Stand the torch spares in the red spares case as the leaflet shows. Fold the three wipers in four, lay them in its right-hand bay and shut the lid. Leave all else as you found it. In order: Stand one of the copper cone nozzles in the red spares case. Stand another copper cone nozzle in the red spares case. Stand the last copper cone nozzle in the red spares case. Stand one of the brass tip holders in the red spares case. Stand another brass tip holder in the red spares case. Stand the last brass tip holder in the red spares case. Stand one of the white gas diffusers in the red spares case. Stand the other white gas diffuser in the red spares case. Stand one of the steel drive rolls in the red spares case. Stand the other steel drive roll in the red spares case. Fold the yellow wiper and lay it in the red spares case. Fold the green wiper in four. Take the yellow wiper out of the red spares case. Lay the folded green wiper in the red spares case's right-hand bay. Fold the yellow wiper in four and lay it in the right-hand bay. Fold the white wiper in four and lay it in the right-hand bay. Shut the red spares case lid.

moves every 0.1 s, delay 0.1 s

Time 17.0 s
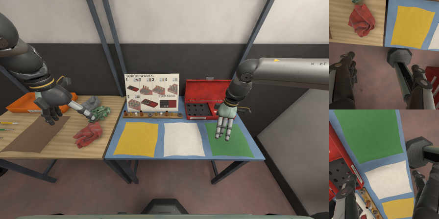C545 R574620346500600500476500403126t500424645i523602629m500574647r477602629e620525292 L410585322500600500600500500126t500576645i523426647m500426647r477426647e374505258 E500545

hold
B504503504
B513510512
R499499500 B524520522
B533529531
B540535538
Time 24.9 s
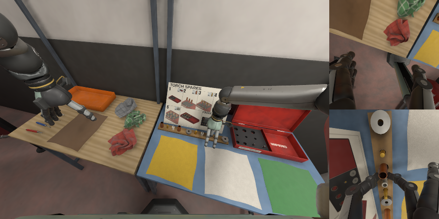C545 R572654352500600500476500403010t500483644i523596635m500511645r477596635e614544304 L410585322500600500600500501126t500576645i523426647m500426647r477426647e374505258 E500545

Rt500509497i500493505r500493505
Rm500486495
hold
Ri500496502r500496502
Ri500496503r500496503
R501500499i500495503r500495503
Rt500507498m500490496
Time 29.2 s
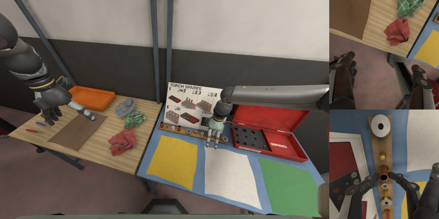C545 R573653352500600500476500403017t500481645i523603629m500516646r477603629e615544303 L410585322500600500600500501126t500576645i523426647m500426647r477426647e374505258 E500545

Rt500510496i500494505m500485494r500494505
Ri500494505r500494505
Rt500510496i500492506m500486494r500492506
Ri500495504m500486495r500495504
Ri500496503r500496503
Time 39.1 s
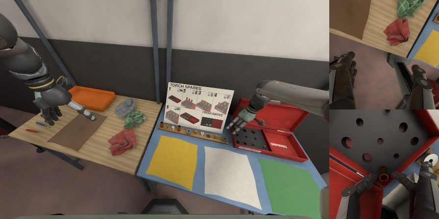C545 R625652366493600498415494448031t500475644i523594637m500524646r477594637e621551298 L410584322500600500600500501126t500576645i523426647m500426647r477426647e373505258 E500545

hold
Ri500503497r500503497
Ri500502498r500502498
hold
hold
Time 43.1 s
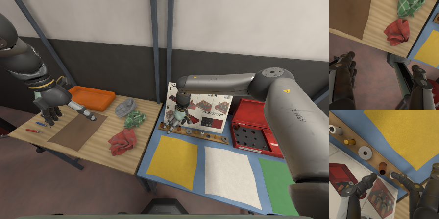C545 R524646363500600500415500448032t500474644i523602629m500524646r477602629e577545321 L410585322500600500600500501126t500576645i523426647m500426647r477426647e374505258 E500545

hold
hold
hold
R503500499
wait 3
R501501499
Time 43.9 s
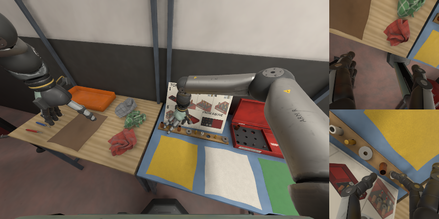C545 R524647363500600500415500448032t500474644i523602629m500524646r477602629e578546321 L410585322500600500600500501126t500576645i523426647m500426647r477426647e374505258 E500545

R502504500
R502507500
R502508500
R502509499
R501509499
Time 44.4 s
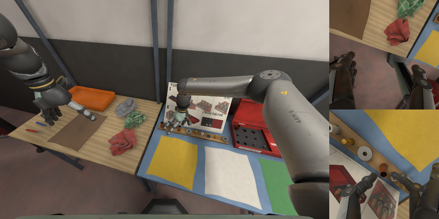C545 R525651363500600499415500448032t500474644i523602629m500524646r477602629e577548321 L410585322500600500600500501126t500576645i523426647m500426647r477426647e374505258 E500545

R501507499
R501504499
R501502499
hold
hold
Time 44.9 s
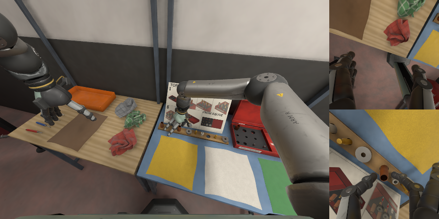C545 R525653363500600500415500448031t500475644i523602629m500524646r477602629e577550321 L410585322500600500600500501126t500576645i523426647m500426647r477426647e374505258 E500545

Rt500501500m500499500
Rt500504500m500496500
Rt500508500m500492500
Rt500501500m500499500
Rt500504499i500498502m500494498r500498502
Rt500501500i500501500m500499500r500501500
Rt500504501m500496501
Rt500503501
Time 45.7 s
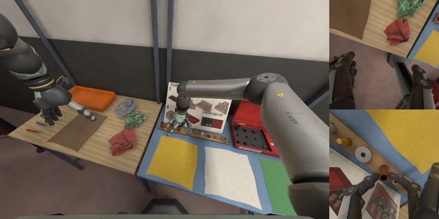C545 R525653363500600500415500448019t500480645i523602629m500517646r477602629e577550321 L410585322500600500600500501126t500576645i523426647m500426647r477426647e374505258 E500545

Rt500504501m500497501
Rt500502499m500496498
Rt500506497i500498502m500490495r500498502
Rt500509496i500494505m500485493r500494505
Ri500492507r500492507
Ri500492506r500492506
Rt500510497i500493505m500486495r500493505
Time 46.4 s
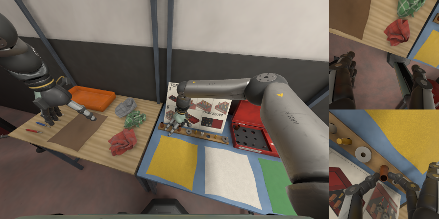C545 R525653363500600499415500448015t500482644i523596635m500515646r477596635e577550321 L410585322500600500600500501126t500576645i523426647m500426647r477426647e374505258 E500545

Ri500495504r500495504
hold
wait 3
Ri500499500m500485494r500499500
hold
Rt500509496i500498501r500498501
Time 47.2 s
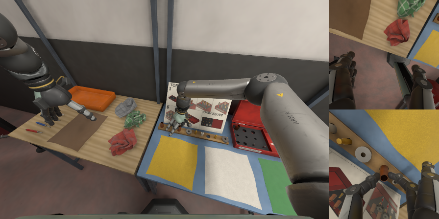C545 R525653363500600500415500448014t500483645i523588640m500515646r477588640e577550321 L410585322500600500600500501126t500576645i523426647m500426647r477426647e374505258 E500545

Ri500495503r500495503
hold
hold
R501495499
R501490499
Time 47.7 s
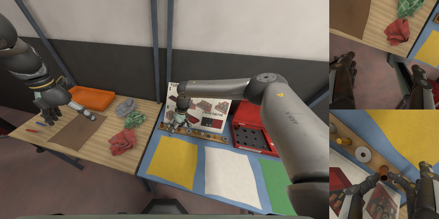C545 R525653363500600500415500448014t500483644i523584643m500515646r477584643e577549321 L410585322500600500600500501126t500576645i523426647m500426647r477426647e374505258 E500545

R501484499
R501480498e499486499
R501476499
R503474498
R511474498
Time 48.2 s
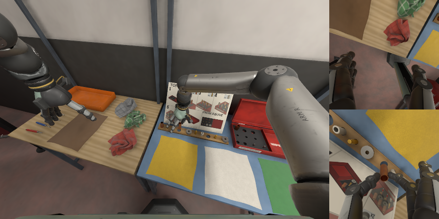C545 R525642363500600500415500448014t500483644i523583643m500515646r477583643e579542320 L410585322500600500600500501126t500576645i523426647m500426647r477426647e374505258 E500545

R522476497
R533485495
R541494494
R545499494
R545499494
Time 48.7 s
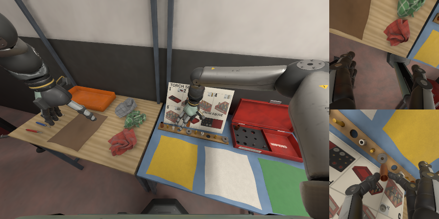C545 R543635362500600500415500448014t500483644i523583643m500515646r477583643e594538314 L410585322500600500600500501126t500576645i523426647m500426647r477426647e374505258 E500545

R545499494e528495485
R544499494e525495485
R543499494
R544499493
R544499494
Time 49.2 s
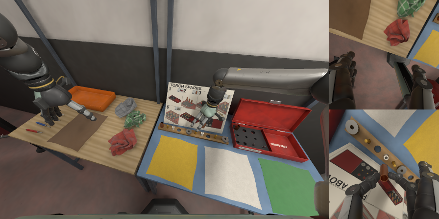C545 R567635359500600500415500448014t500483644i523583643m500515646r477583643e610537305 L410585322500600500600500501126t500576645i523426647m500426647r477426647e374505258 E500545

R544499494
R544499494
R544499494
R544499495
R544499496e513499486
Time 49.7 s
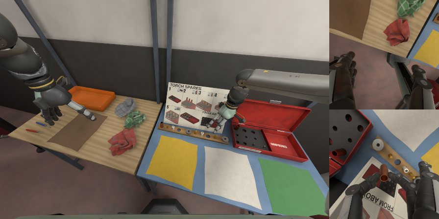C545 R591635357500600500415500448014t500483644i523583643m500515646r477583643e622538295 L410585322500600500600500501126t500576645i523426647m500426647r477426647e373505258 E500545

R543499498
R543499501
R544499503
R544499505500500500500
R543499506
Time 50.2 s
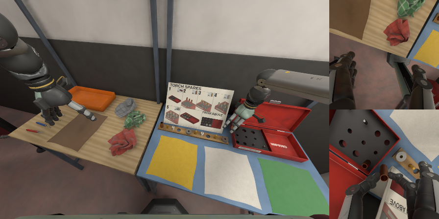C545 R615635359499600500415499448014t500483644i523583643m500515646r477583643e627539290 L410585322500600500600500501126t500576645i523426647m500426647r477426647e373505258 E500545

R542499506500500500500
R539499505
R535500504500500500500
R528506503
R520512502501500500500
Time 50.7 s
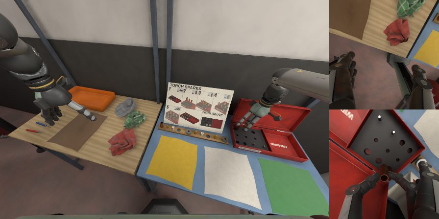C545 R635637362498600499415498448014t500483644i523583643m500515646r477583643e625542292 L410585322500600500600500501126t500576645i523426647m500426647r477426647e373505258 E500545

R511516501
R503517500
R500514499
R499510499e497511504
R499505498
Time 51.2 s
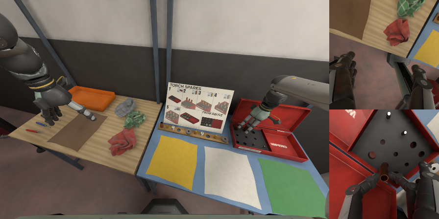C545 R638645363498600500415498448014t500483644i523583643m500515646r477583643e624547294 L410585322500600500600500501126t500576645i523426647m500426647r477426647e373505258 E500545

hold
hold
hold
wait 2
R498499499
hold
